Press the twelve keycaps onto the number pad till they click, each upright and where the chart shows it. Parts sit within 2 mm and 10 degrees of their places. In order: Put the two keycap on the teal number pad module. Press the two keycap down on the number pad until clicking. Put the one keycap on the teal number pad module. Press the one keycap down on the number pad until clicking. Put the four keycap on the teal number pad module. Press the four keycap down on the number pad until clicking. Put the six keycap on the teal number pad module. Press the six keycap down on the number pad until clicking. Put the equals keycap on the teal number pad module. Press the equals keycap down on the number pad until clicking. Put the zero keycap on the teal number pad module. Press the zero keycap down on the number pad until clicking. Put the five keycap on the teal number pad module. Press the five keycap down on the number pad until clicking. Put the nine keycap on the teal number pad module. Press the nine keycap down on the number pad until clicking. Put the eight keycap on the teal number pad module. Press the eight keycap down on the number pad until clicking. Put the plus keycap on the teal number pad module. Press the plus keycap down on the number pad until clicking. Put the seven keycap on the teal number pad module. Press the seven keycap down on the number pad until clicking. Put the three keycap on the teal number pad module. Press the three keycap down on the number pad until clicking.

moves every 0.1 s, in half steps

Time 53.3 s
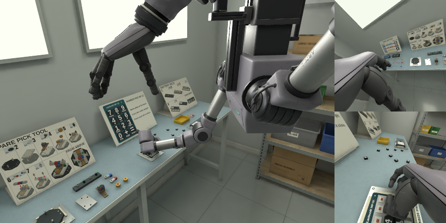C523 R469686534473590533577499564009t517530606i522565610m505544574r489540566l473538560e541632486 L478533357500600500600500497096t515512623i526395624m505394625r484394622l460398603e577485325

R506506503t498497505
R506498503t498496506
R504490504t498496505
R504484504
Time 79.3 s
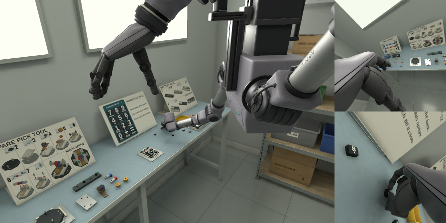C523 R494689606528589536442486580000t515537606i522556609m505544570r489540562l473538556e565626535 L478533357500600500600500497096t515512623i526395624m505394625r484394622l460398603e577485325

R501474490498490500500t501503499i499494497m500500497r500500497l500500498
R494466483494476503500t501504499m500500497l500501498
R486470465491456507500t499498503i500504504m500499506r500500506l500500505
R480474448487438509500t499497502i500504503
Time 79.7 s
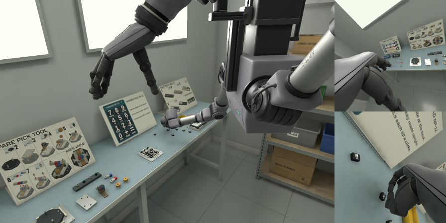C523 R493683602520591537430487570000t516539606i521551607m505544568r489540560l473538555e575623540 L478533357500600500600500497096t515512623i526395624m505394625r484394622l460398603e577485325

R477480432483424508500t499499502i500504502m500500506
R474480426480414504500t500500501
R480486444486434503500
R489492475492470503500
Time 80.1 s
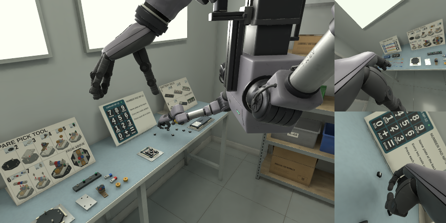C523 R487679589498595533404489526000t515537609i522555609m505543574r489540566l473538559e588615548 L478533357500600500600500497096t515512623i526395624m505394625r484394622l460398603e577485325

hold
hold
L500500500
R503494508498500500500t500497500i500503500
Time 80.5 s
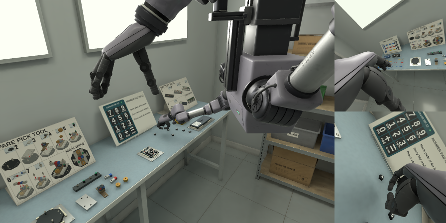C523 R486679588497595531403489523000t515537609i522555609m505543574r489540566l473538559e588614549 L478533357500600500600500497096t515512623i526395624m505394625r484394622l460398603e577485325

R505484526494500501500t500493500i501507500
R510476553486500500500t500491500i501508500
R517478581478500500500t500494500
R521484598472500501500
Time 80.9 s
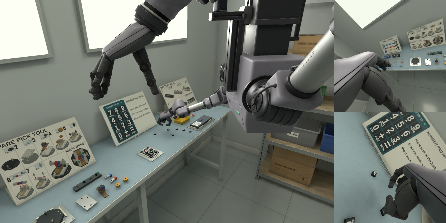C523 R489676598497598522403491524009t515529609i522563609m505543574r489540566l473538559e587603558 L478533357500600500600500497096t515512623i526395624m505394625r484394622l460398603e577485325

R521490596472500501500
R518494589474500501500
R515504569480500500500
R509514547486500500500
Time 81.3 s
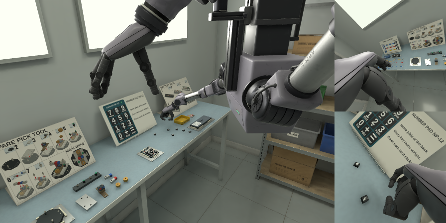C523 R493675616496600504403495525010t515529609i522564609m505543574r489540566l473538559e579595565 L478533357500600500600500497096t515512623i526395624m505394625r484394622l460398603e577485325

R505516524490500501500
R501508506496500500500
R502502502
hold
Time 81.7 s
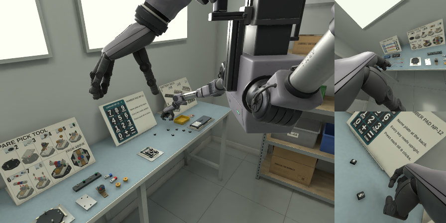C523 R494677619495600500403496525010t515529609i522564609m505543574r489540566l473538559e574596564 L478533357500600500600500497096t515512623i526395624m505394625r484394622l460398603e577485325

hold
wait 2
R500500498
hold
hold
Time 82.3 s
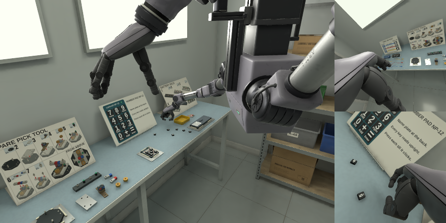C523 R493677618496600500403496525010t515529609i522564609m505543574r489540566l473538559e574596564 L478533357500600500600500497096t515512623i526395624m505394625r484394622l460398603e577485325

R500500498502504500500
R501500492506510499500
R502508482510518497500
R501514474514524498500
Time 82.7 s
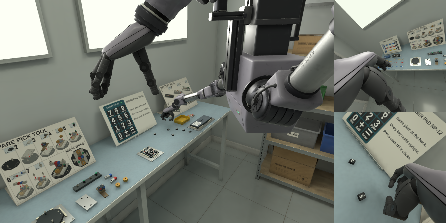C523 R494677617497600504405496532010t515529609i522564609m505543574r489540566l473538559e578598563 L478533357500600500600500497096t515512623i526395624m505394625r484394622l460398603e577485325

R499516470518530498500
R499516470520534496500
R497518470523540493500
R497522468529550491500
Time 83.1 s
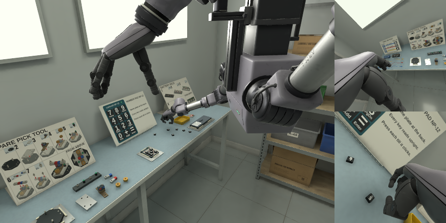C523 R494680611503598518415493553010t515529609i522564609m505543574r489540566l473538559e582608556 L478533357500600500600500497096t515512623i526395624m505394625r484394622l460398603e577485325

R498524466531558487500
R497522470530558483500
R495520476524550481500
R496518480516536484500
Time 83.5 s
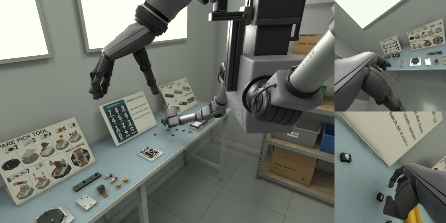C523 R494684606523592532441487580010t515529609i522564609m505543574r489540566l473538559e570623539 L478533357500600500600500497096t515512623i526395624m505394625r484394622l460398603e577485325

R501516490511522489500
R504518498
R504520502502504498500
R504518504
